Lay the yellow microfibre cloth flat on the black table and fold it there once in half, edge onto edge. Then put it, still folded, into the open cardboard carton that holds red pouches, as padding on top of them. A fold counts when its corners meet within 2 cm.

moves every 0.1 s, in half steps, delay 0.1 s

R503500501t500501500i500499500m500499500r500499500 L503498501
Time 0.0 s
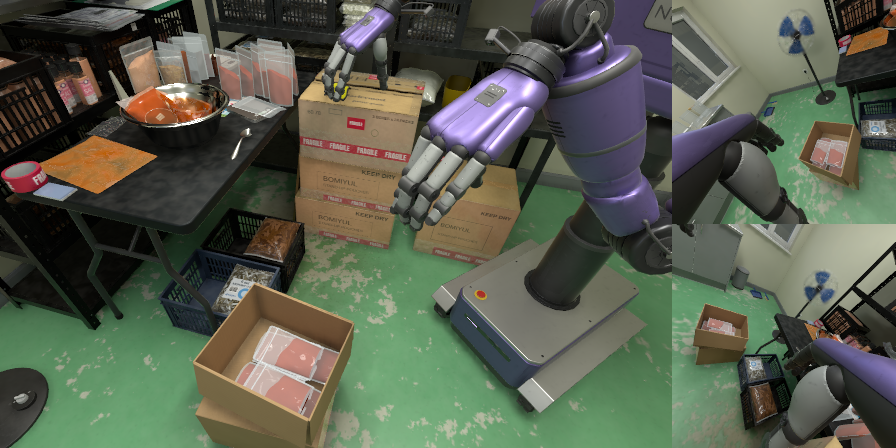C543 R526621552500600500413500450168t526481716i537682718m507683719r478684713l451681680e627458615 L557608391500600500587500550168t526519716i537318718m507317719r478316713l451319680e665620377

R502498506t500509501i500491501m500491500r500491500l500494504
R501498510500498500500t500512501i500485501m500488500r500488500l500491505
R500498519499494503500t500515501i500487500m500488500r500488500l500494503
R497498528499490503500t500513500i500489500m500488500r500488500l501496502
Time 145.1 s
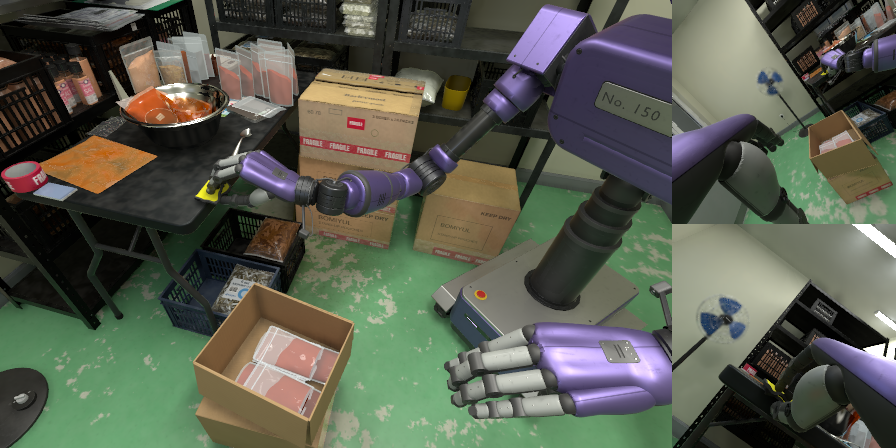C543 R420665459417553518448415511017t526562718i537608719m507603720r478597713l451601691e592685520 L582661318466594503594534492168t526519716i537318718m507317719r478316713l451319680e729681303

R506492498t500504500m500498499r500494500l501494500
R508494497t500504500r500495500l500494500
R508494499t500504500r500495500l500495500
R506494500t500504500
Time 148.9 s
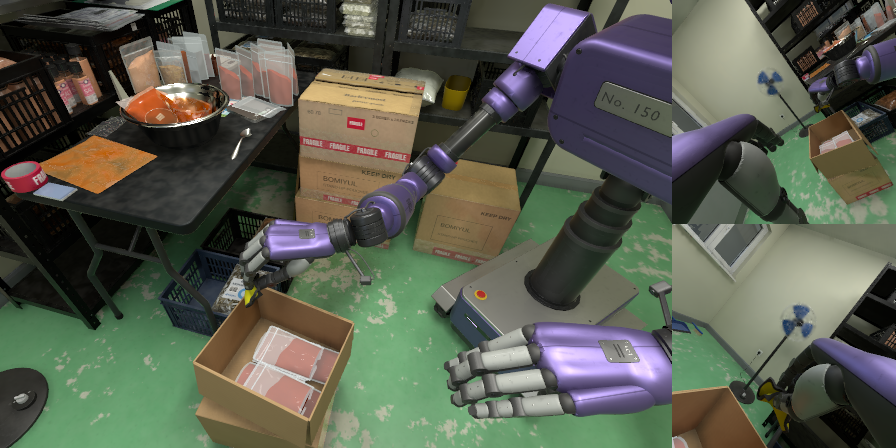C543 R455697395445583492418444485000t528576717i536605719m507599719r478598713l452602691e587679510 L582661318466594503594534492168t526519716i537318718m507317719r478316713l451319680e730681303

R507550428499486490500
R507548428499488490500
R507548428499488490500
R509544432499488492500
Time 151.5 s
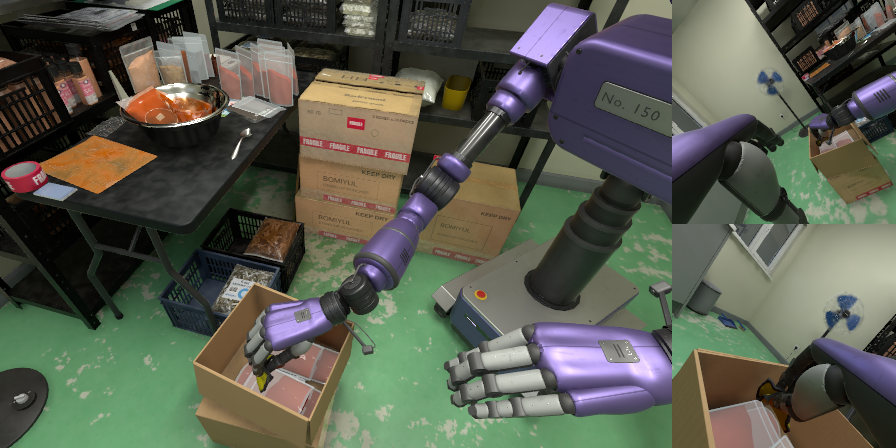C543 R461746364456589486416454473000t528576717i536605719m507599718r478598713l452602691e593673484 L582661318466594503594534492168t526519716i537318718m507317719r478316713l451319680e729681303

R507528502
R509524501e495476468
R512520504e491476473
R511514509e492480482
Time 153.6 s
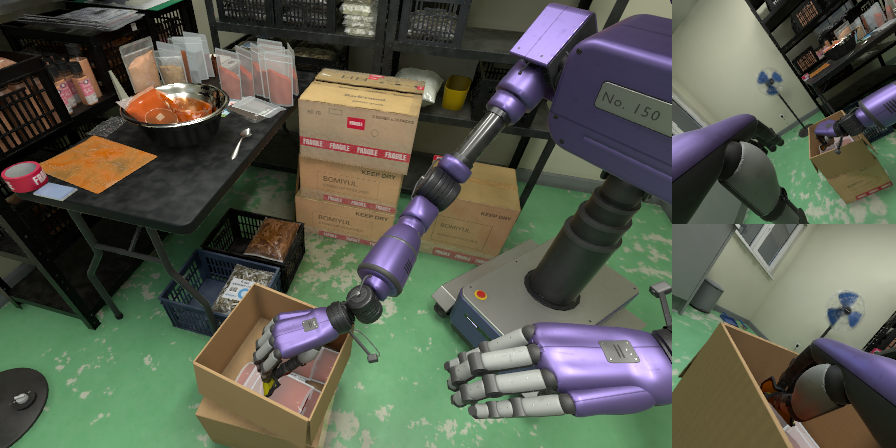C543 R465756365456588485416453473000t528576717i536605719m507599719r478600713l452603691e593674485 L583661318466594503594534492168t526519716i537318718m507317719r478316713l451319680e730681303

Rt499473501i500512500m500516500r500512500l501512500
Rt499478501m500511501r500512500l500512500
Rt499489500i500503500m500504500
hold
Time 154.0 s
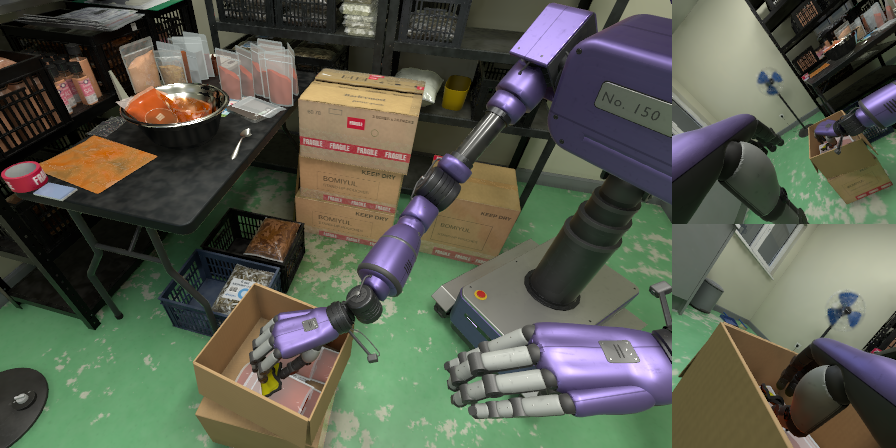C543 R465756365456588485416453473043t526548718i537617719m507617719r478616713l452620691e593674485 L583661318466594503594534492168t526519716i537318718m507317719r478316713l451319680e730681303

Rt500499500
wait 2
R503496503
hold
R505494503
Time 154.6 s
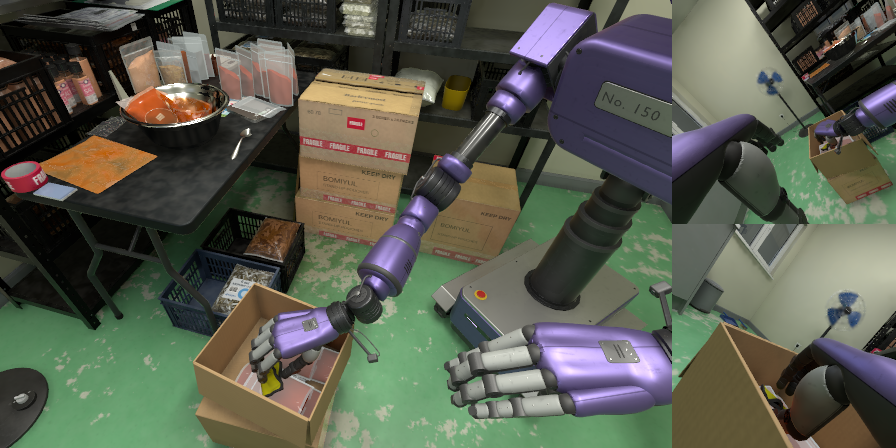C543 R465756365456588485416453473045t526546718i536617719m507617719r478619713l452622691e593674485 L583661318466594503594534492168t526519716i537318718m507317719r478316713l451319680e730681303

R507494502501500497500
R508494504503500495500
R508494504
R508494504501500496500
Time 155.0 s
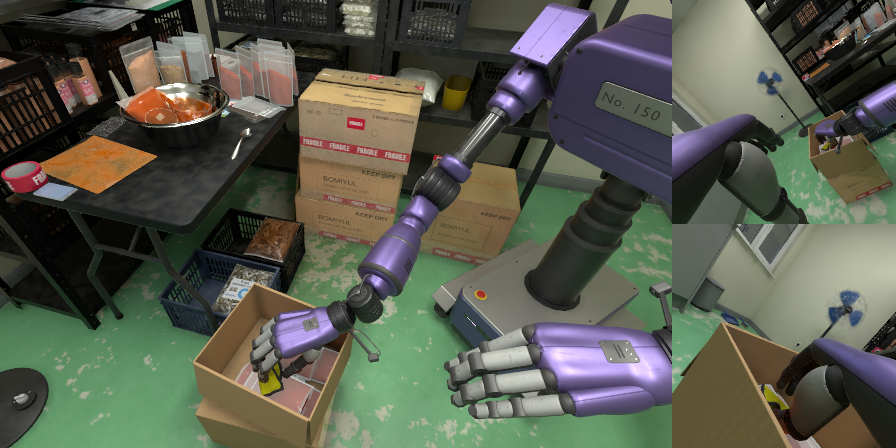C543 R466756366457589486415455473045t526546718i536617719m507617719r478619713l452622691e593674486 L583661318466594503594534492168t526519716i537318718m507317719r478316713l451319680e730681303

R508496504502500493500
R506494504503500495500
R509492503502500493500
R512494504501500491500
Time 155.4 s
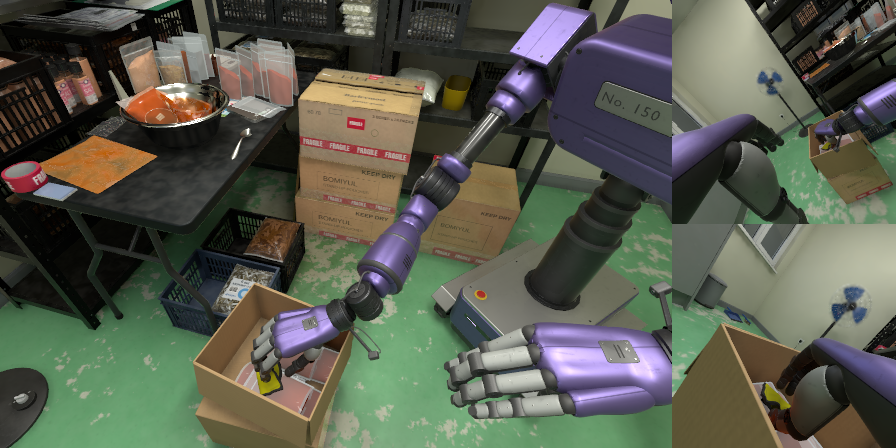C543 R467756366461591488413459472045t526546718i536617719m507617719r478619713l452622691e593674487 L583661318466594503594534492168t526519716i537318718m507317719r478316713l451319680e730681303

R515494506503500491500
R516494505503500491500
R516494505504500488500
R515494506504500488500
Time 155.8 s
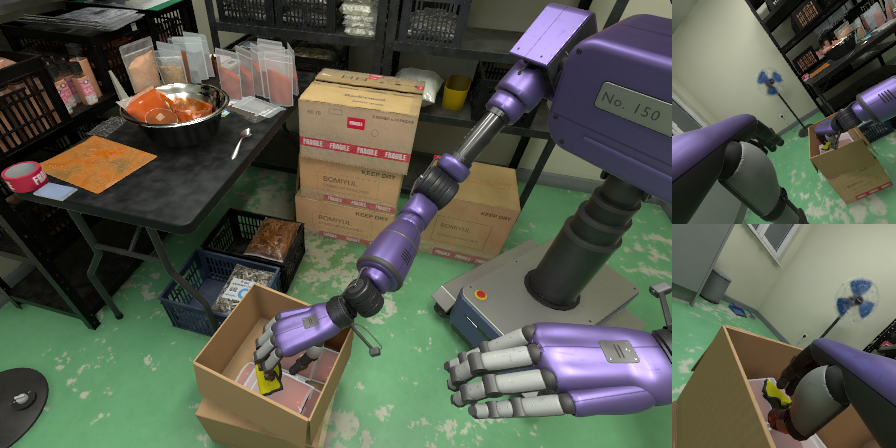C543 R471756368468594490410467471045t526546718i536617719m507617719r478619713l452622691e592674488 L583661318466594503594534492168t526519716i537318718m507317719r478316713l451319680e730681303

R514492504502500489500
R514486504503498491500
R510474505504498492500
R505460503
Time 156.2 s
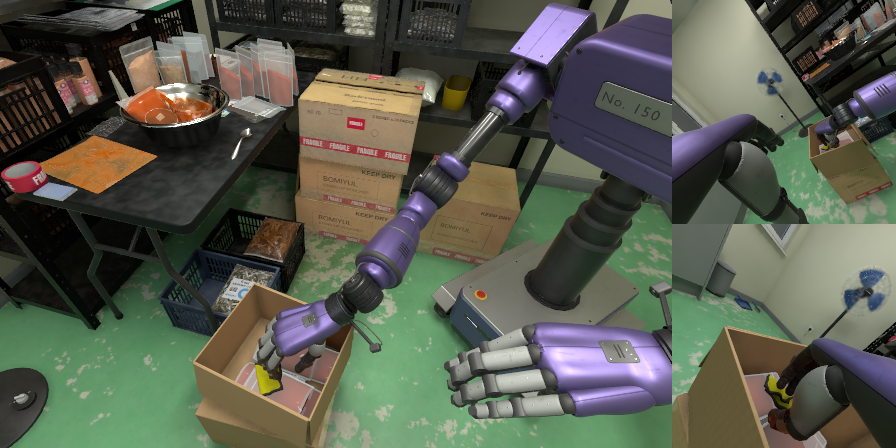C543 R474754368476597492408474470045t526546718i536617719m507617719r478619713l452622691e591674489 L583661318466594503594534492168t526519716i537318718m507317719r478316713l451319680e730681303

R503448501
R501440502
R501430502e480478492
R502418499e477476493
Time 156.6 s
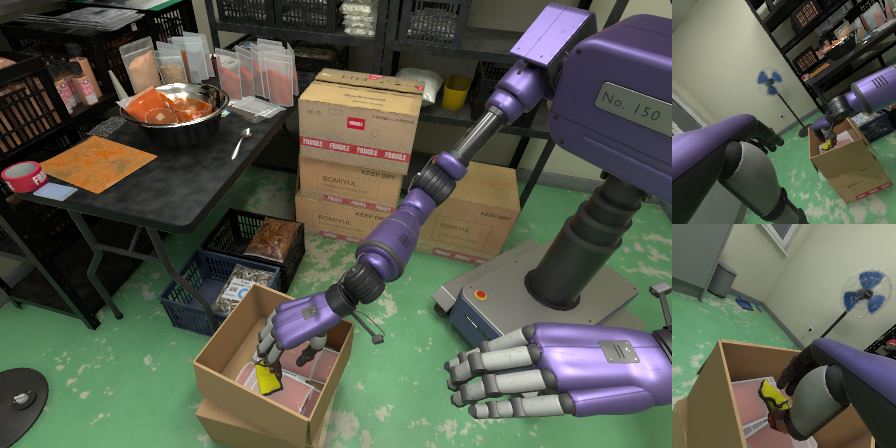C543 R475743369476597492408475470045t526546718i536617719m507617719r478619713l452622691e589674491 L583661318466594503594534492168t526519716i537318718m507317719r478316713l451319680e730681303

R502406499e477474489
R503400501501500497500e478472486
R501396502e475468483
R503406501e477468480
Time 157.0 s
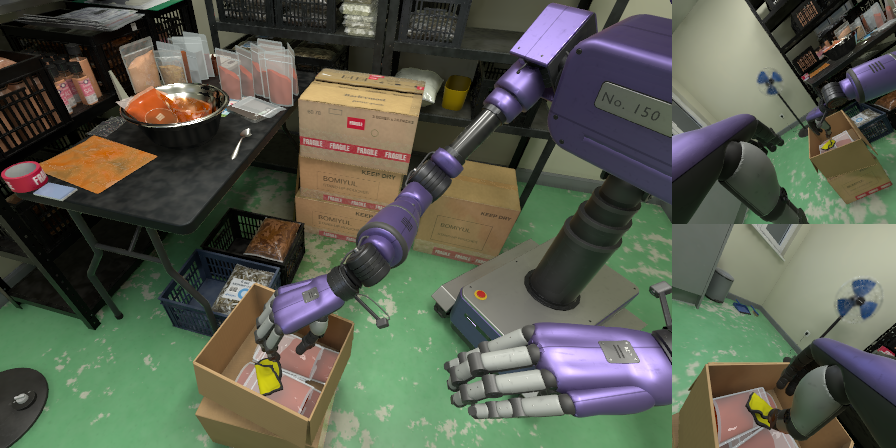C543 R476723369476597491408475470045t526546718i536617719m507617719r478619713l452622691e585671494 L583661318466594503594534492168t526519716i537318718m507317719r478316713l451319680e730681303

R502428499e482470479
R500456500e487476479
R500480500
R501494502
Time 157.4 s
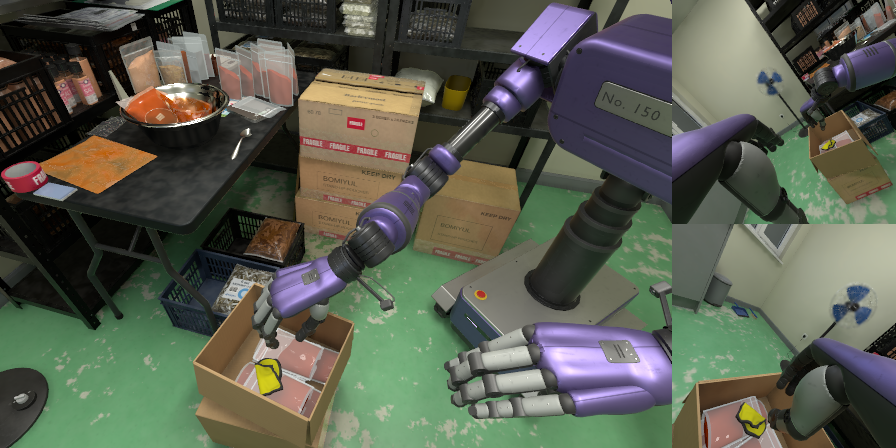C543 R476710369477597492408476470045t526546718i536617719m507617719r478619713l452622691e583668493 L583661318466594503594534492168t526519716i537318718m507317719r478316713l451319680e730681303

hold
hold
hold
hold
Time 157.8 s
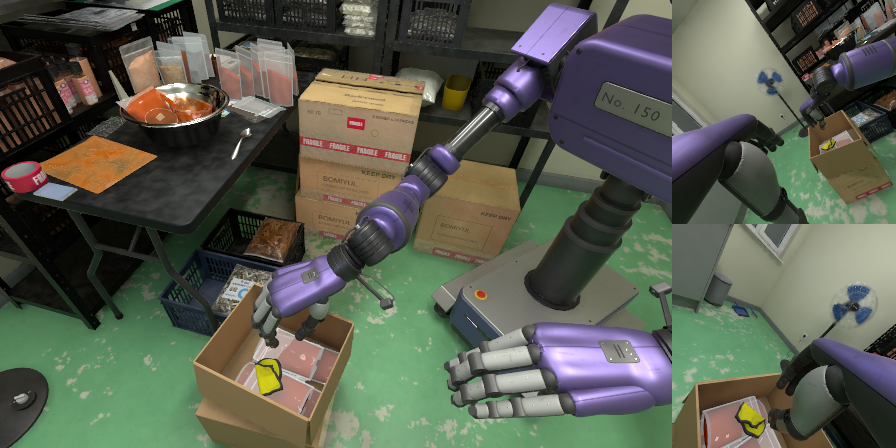C543 R476710369477597492408476470045t526546718i536617719m507617719r478619713l452622691e583668493 L583661318466594503594534492168t526519716i537318718m507317719r478316713l451319680e730681303

hold
hold
hold
hold
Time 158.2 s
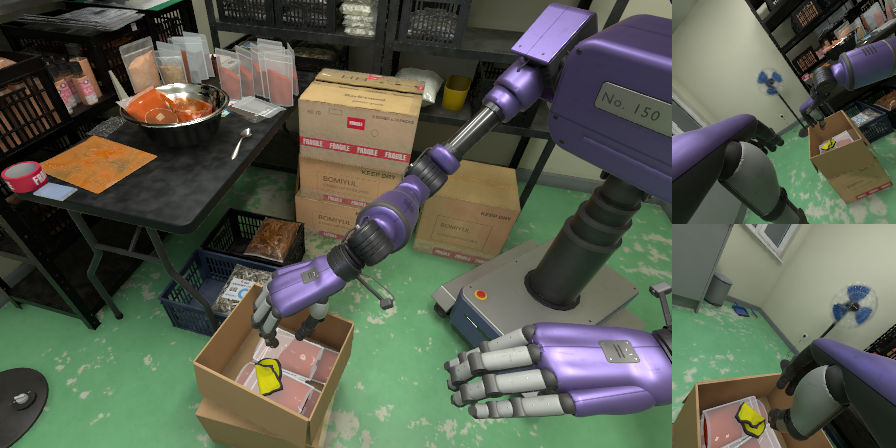C543 R476710369477597492408476470045t526546718i536617719m507617719r478619713l452622691e583668493 L583661318466594503594534492168t526519716i537318718m507317719r478316713l451319680e730681303

done
